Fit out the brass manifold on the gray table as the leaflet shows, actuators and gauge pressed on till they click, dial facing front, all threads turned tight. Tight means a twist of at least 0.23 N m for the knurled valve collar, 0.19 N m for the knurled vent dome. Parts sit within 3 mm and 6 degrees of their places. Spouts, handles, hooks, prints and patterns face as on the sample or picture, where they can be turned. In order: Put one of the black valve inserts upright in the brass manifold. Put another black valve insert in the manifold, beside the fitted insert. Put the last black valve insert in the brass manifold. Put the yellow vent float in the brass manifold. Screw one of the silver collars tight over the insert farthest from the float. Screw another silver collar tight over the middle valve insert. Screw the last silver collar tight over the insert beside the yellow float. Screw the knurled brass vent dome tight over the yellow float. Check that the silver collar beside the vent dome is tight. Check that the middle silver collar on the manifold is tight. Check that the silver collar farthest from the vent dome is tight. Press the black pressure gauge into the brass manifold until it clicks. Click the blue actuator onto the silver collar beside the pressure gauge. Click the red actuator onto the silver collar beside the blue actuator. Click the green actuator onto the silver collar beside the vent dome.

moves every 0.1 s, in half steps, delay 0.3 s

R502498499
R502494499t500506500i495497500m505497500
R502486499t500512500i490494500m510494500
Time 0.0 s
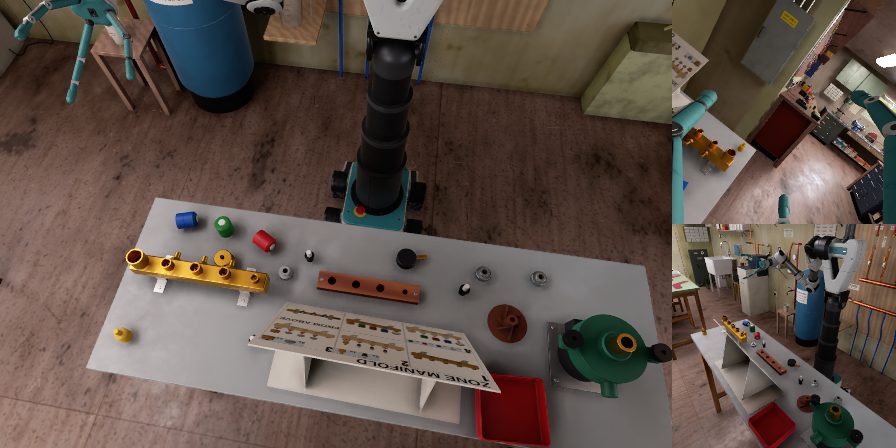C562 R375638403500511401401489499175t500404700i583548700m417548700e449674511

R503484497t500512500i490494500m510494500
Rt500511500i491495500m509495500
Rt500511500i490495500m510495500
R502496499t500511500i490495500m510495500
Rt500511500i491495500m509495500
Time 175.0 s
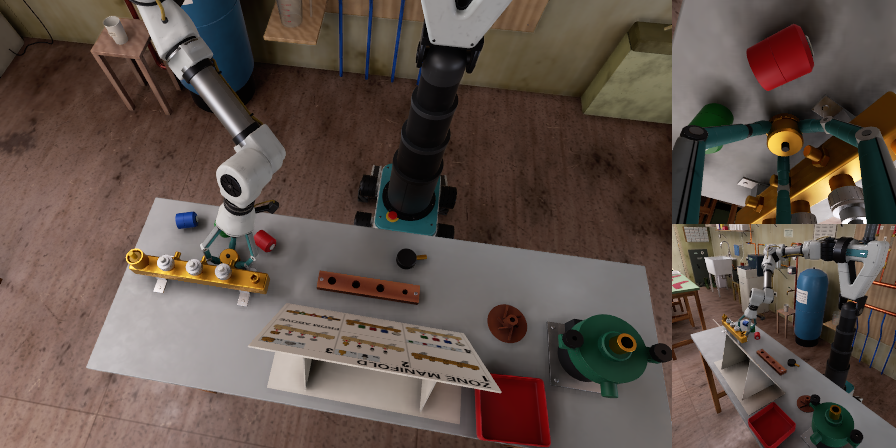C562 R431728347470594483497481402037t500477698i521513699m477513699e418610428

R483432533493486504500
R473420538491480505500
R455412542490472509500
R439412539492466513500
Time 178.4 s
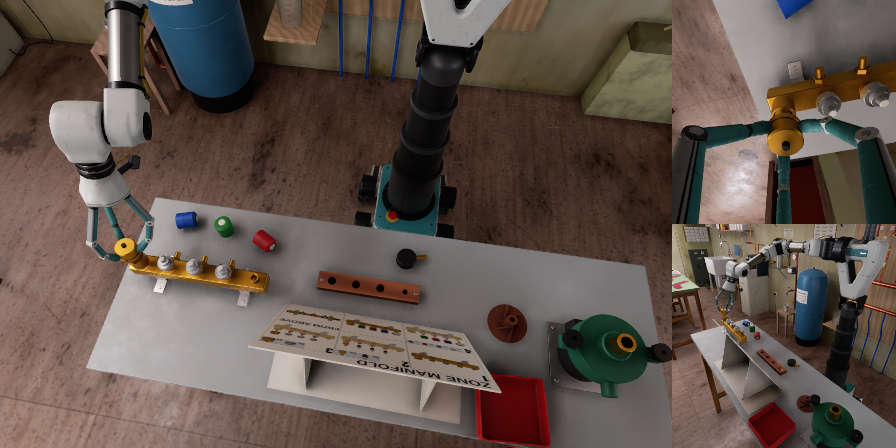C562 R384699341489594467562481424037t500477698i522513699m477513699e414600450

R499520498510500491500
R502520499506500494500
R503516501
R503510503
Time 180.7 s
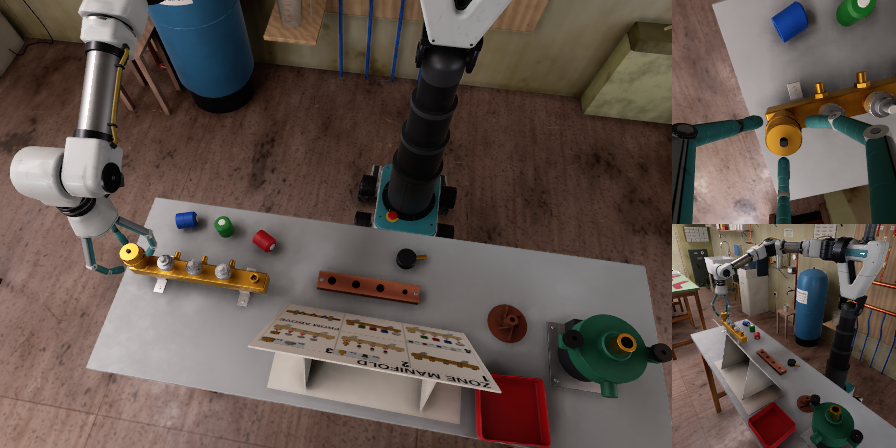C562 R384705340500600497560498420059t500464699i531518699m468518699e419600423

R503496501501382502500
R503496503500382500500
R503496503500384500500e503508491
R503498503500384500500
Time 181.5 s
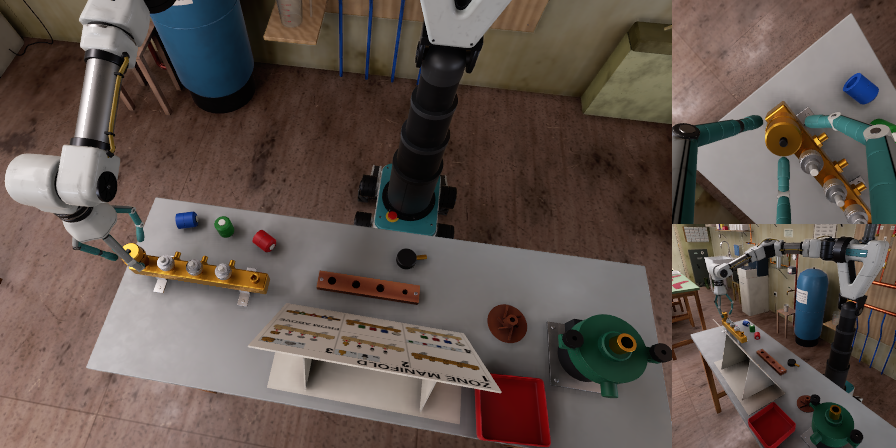C562 R384705340500600501595500530059t500464700i531518699m468518699e420601420

R503496501500422500500t500506500i496498500m504498500
Rt500506500i496498500m504498500
R503496503t500506500i496498500m504498500
Rt500506500i496498500m504498500
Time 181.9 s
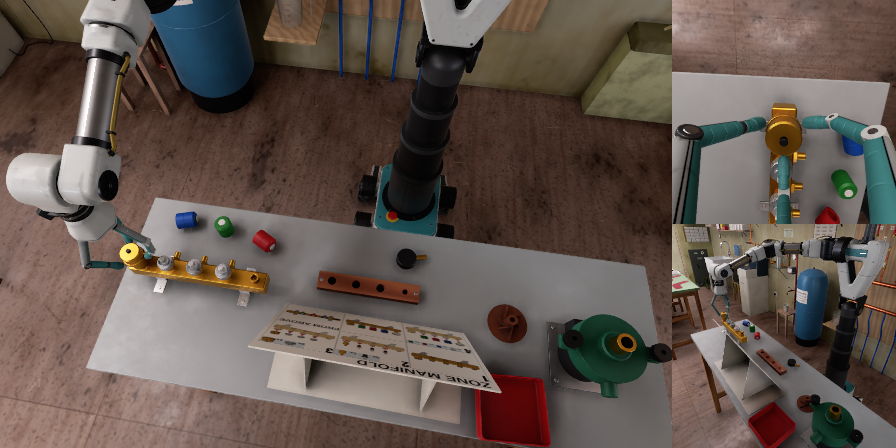C562 R384705340500600500553500585051t500469700i528516699m471516699e420602421

Rt500501499i496498500m504498500
R503496503500508500500t500500499i500499500m504498500
R503496503500546500500m504498500
R503496503500590500500t500501500i498499500m501500500e504500486
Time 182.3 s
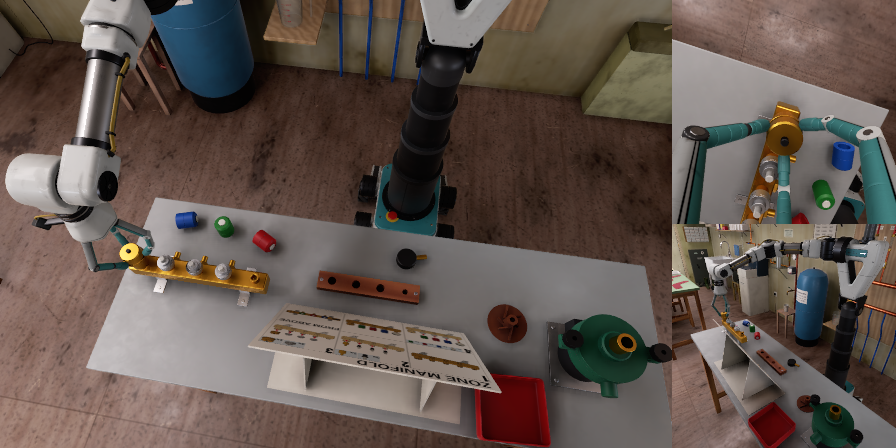C562 R384705340500600500537500593040t500474700i523514700m477514699e420602421

R503498503501622502500t500509498i489495497m508495497
R503498503501634502500t500515496i482490495m515490495
R503498503500636500500t500515495i483490494m516489494e504498488
R503496503500636500500t500516496i481489494m518488494
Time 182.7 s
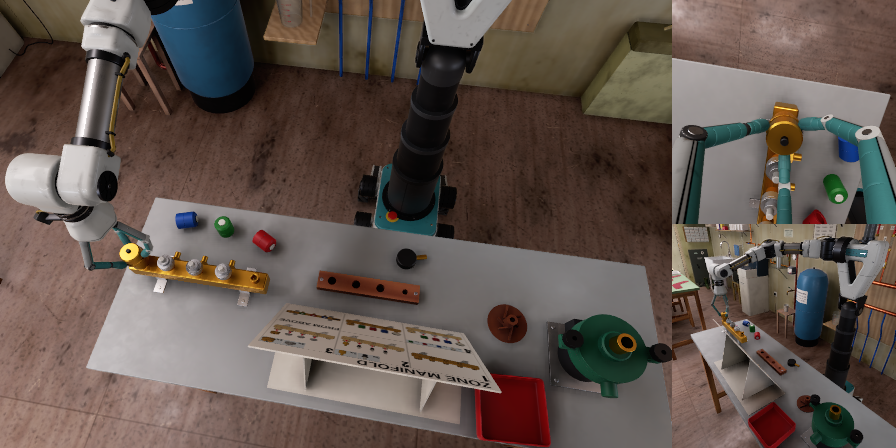C562 R384705340500600500557499582040t500473700i524513700m479513700e420602421

R503496503500636500500t500518495i480488493m520487493
R505496503500636500500i479487492m521486492
R505496503500638500500t500518495i479486492e504498488
R505496503500638500500
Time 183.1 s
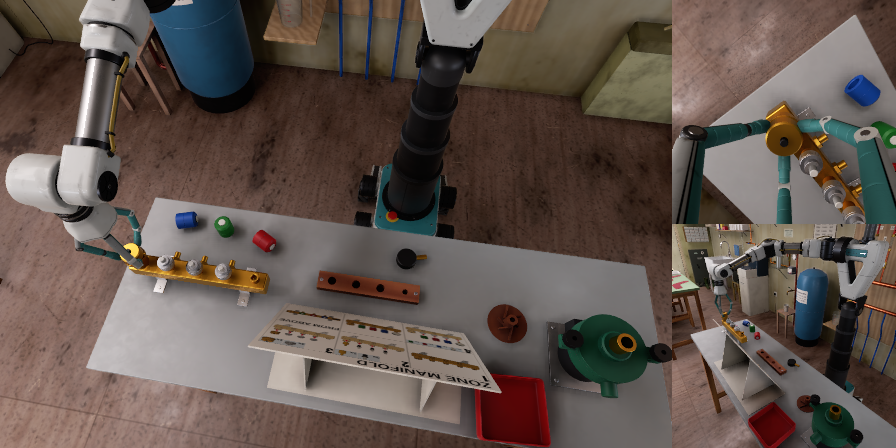C562 R384705340500600500599500515036t500475699i521512699m479512699e420601420

R505496503500638500500
R505496503500636500500
R503496503500636500500e504500488
R503496503500636500500
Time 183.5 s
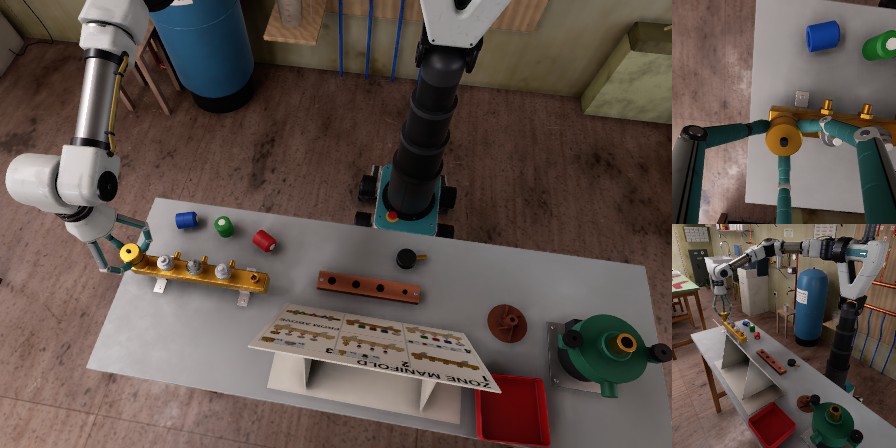C562 R384705340500600500571500430036t500475699i521512699m480512699e420600420

R505496503500638500500
R505496503500638500500i480487493m520485492e504498488
R505496503499638498500
R505496503499636498500
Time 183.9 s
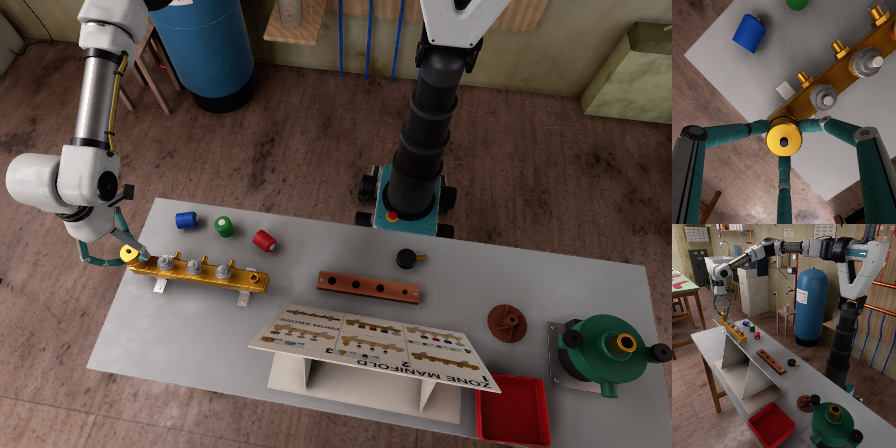C562 R384705340500600500507500400036t500475699i521512699m480513699e420600420

R505496503500636500500e504498488
R505496503500632500500
R505496503500606500500m520484492
R505496503500578500500
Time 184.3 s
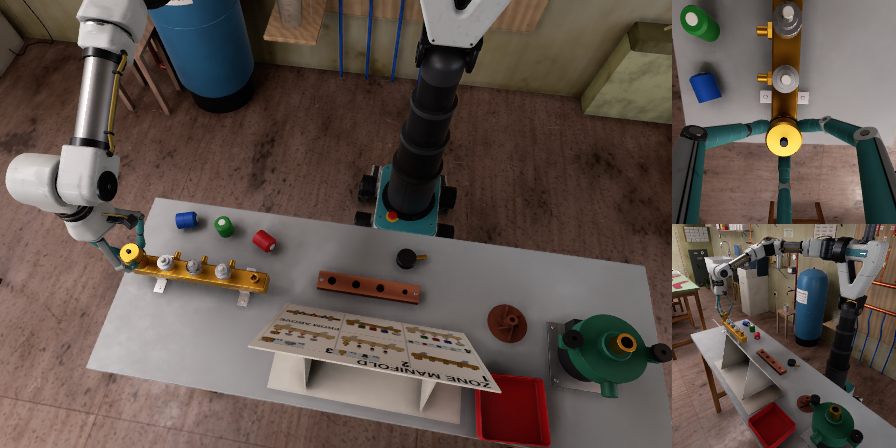C562 R384705340500600500431500427036t500475699i521512699m479512699e420599420

R505496503500556500500
R505496503500548500500
R505496503500546500500e503498489
R505496503500544500500
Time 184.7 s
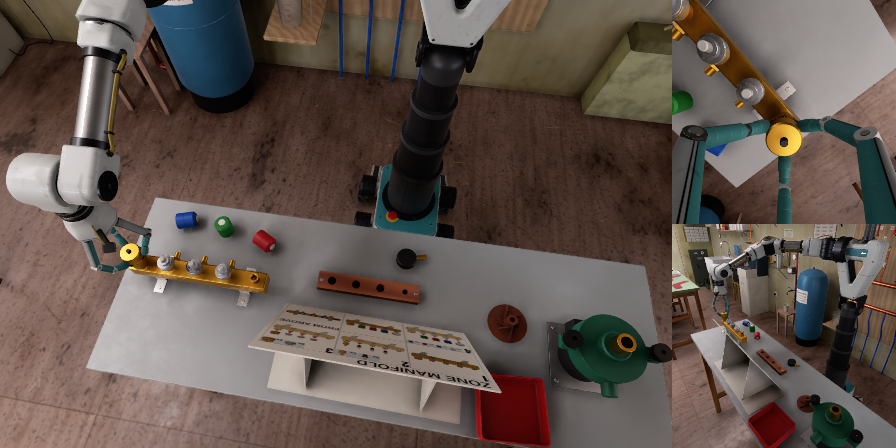C562 R384705340500600500401500486036t500475699i521512699m479512699e420598419

R505496503500544500500
R505496503500544500500i480485493m520483492
R505496503498546501500
R505496503498546501500
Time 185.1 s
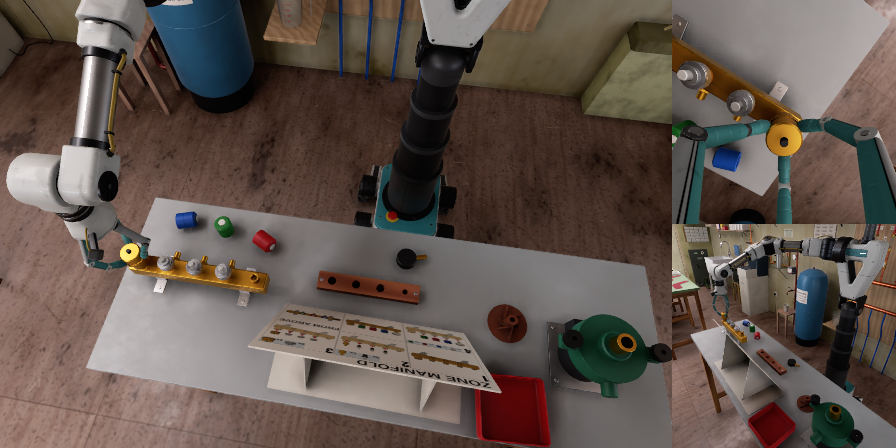C562 R384705340500600500401500515036t500475699i521512699m479512699e421597419

R505496503500546500500
R504496501500550500500
R504496501500574500500
R505496503500604500500
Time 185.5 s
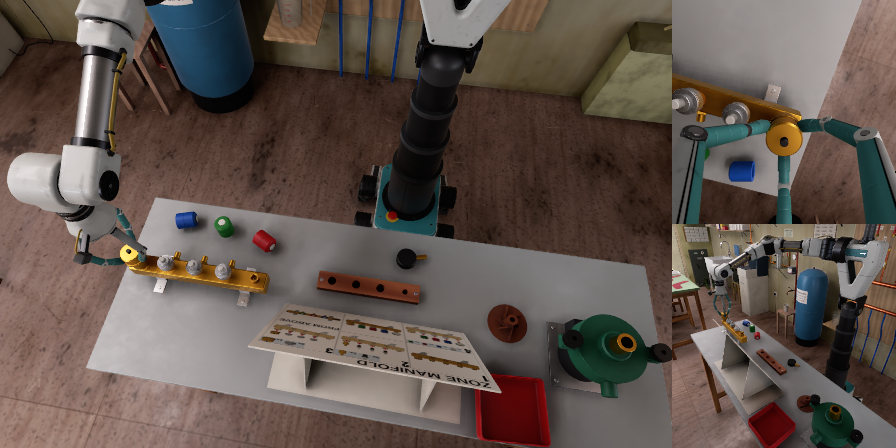C562 R384705340500600500410500544036t500475699i521512699m479512699e420597419

R505496503500626500500
R503496501500628500500t500514496i485488494m515487494
R503496501500594500500t500505499i495496499m505496499
R503496503500546500500t500499500i500501500m499500500
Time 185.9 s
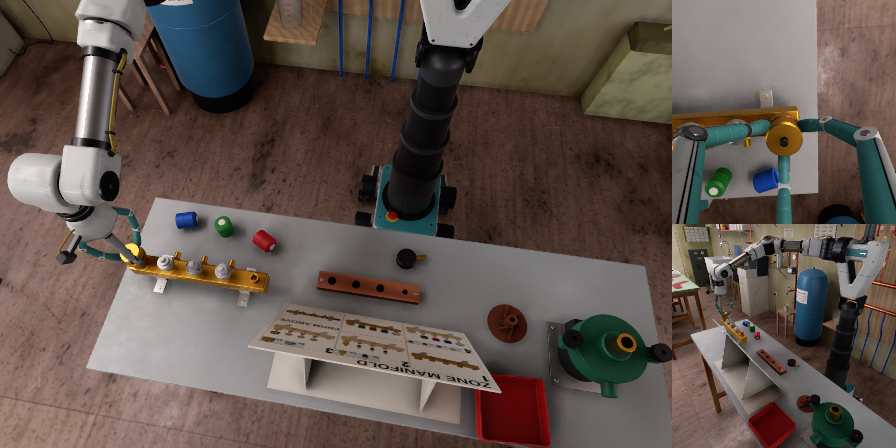C562 R384705340500600500434500575036t500475699i521512699m479512699e421597419

R503496503498474501500t500499500i501501500m499501500
R503496503498416501500t500498500i501501500m498500500
R503496503500378500500t500498500i502500500m498501500e503506495
R503496503500366500500t500495500i505502500m495503500
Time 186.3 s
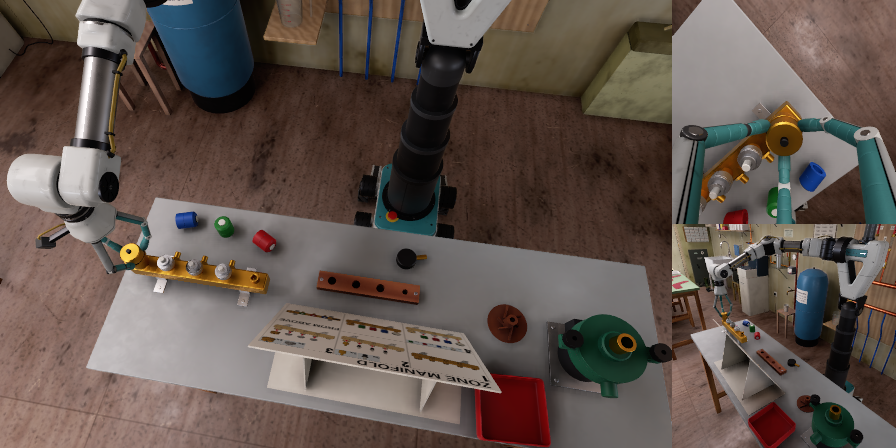C562 R384705340500600500487500599038t500474699i522513700m479513699e421597419

R503496501500362500500
R503496503500362500500
R501496504498362501500t500499500e501512496
R503496503498362501500m499500500
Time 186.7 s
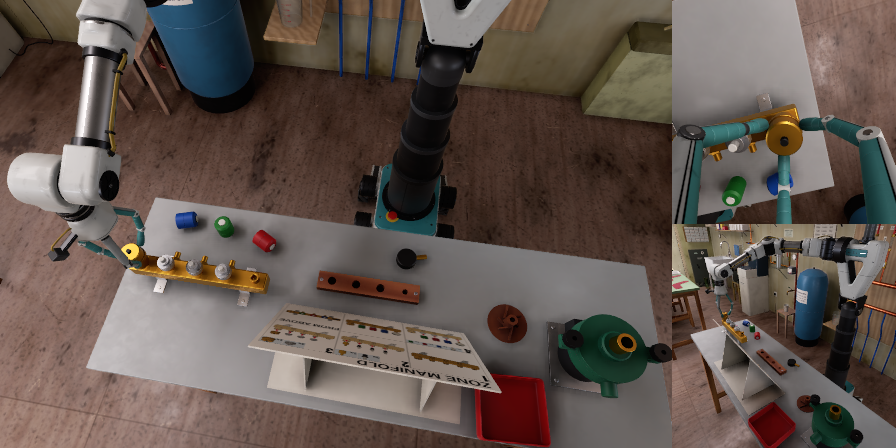C562 R384705340500600500434500575045t500471699i525514700m476514699e420598419

R505496503500362500500
R505496503500362500500e504510492
R503498503501362502500
R503496501498362501500
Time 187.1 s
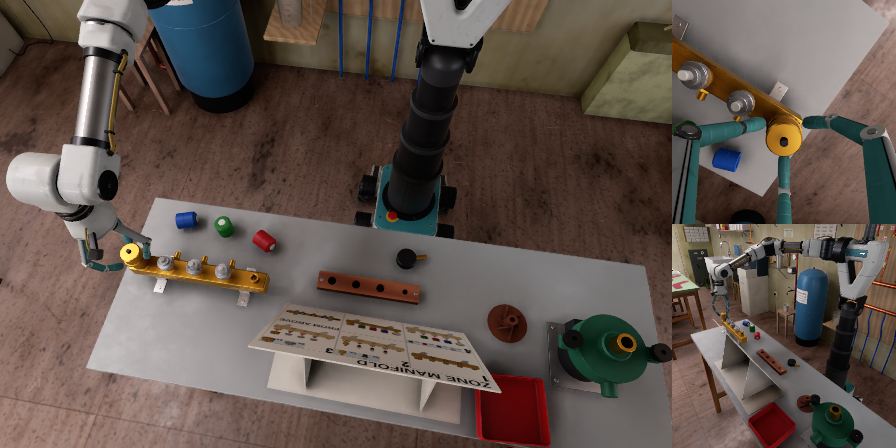C562 R384705340500600499400500501051t500468699i528516700m472516699e420599420

R503496503500362500500e504508488
R503496503500362500500
R503496503500362500500
R504496501498362501500e503510489
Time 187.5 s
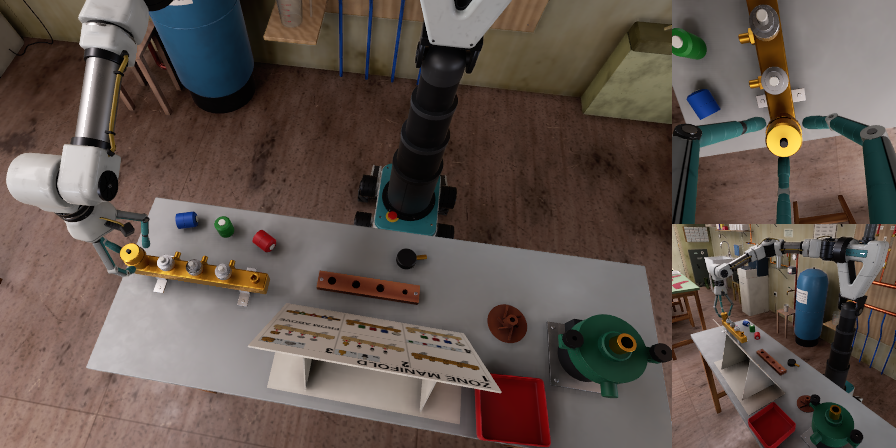C562 R384705340500600500432500427052t500468699i528516700m472516699e420600421

R503496503500362500500
R503496503499362503500
R503496503499362503500e501508491
R503498503500362500500
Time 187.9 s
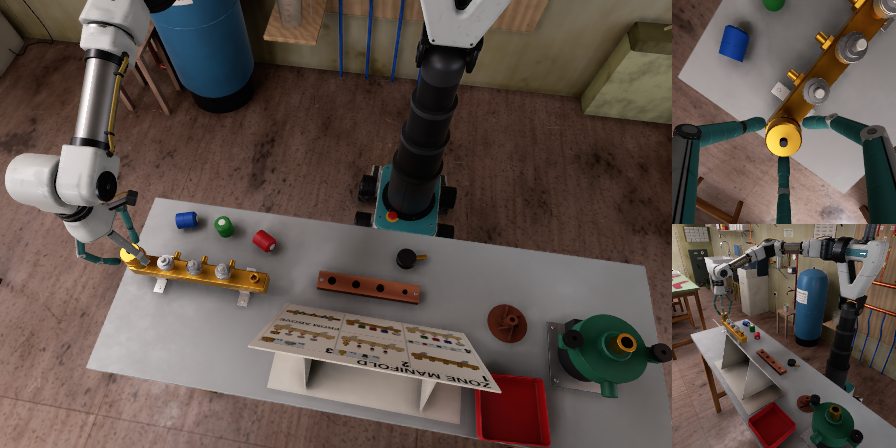C562 R384705340501600500508500400052t500468699i528516700m472516699e420601421

R503496503500362500500
R505496503500362500500e503510491
R503496501498362501500
R503496503498362501500e503504495
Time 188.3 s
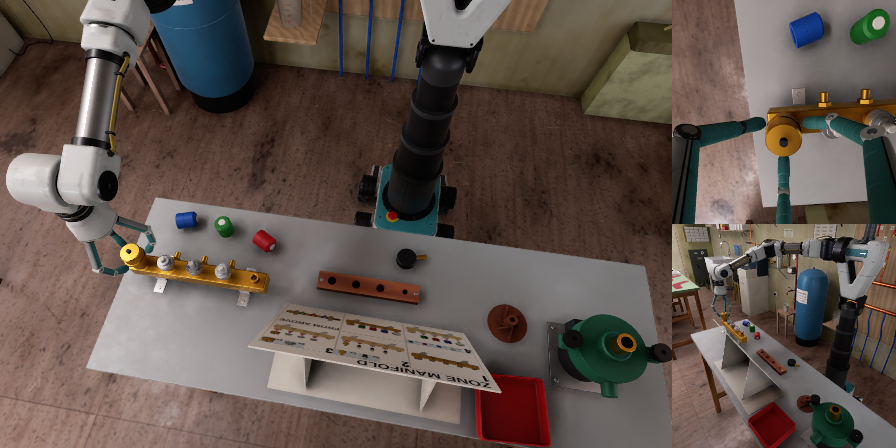C562 R384705340500600500579500439052t500468699i528516700m472516699e420602421

R503496503499362503500
R505496503501360502500t500502500i497498500m502499500
R503496503501362502500t500504500i495497500m504498500e503504491
R503496501500370500500m504498500
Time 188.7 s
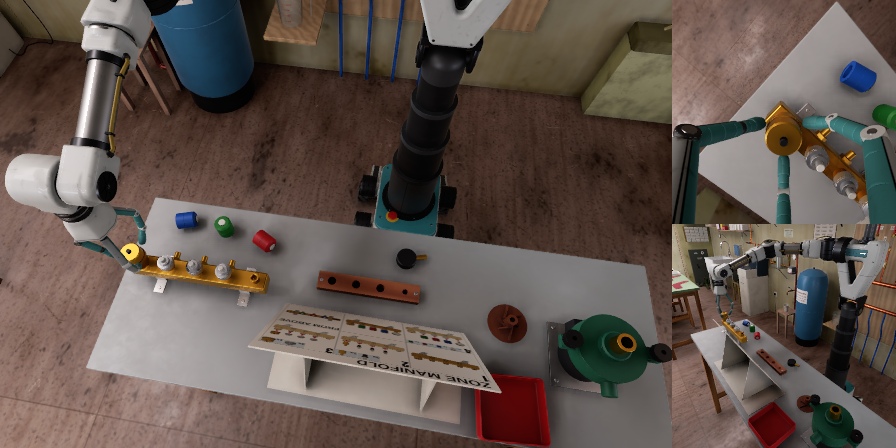C562 R384705340501600500598499518052t500468699i528516700m472516699e420603421

R503496501500408500500t500504500i495497500m504498500
Rt500504500i495497500m504498500
Ri499500500m504498501
Rt500499500m504498500
